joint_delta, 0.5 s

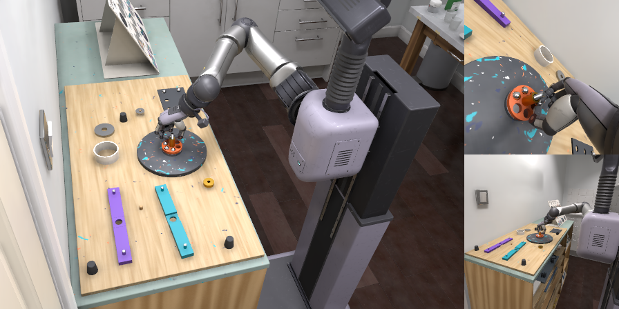R joints 135 77 47 138 -120 -76 82, 419 -214 44, 0 0 -100, 95 -30 0, 3, tips 15 27 90, 16 49 92, 5 37 55, -8 35 49. Torso joints 720. Base. Camera 615 756 898, -28 -69 -67, -95 30 9

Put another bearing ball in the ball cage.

R492499493500487508506504t500497500i500503500m500500500r500499500 B500500500
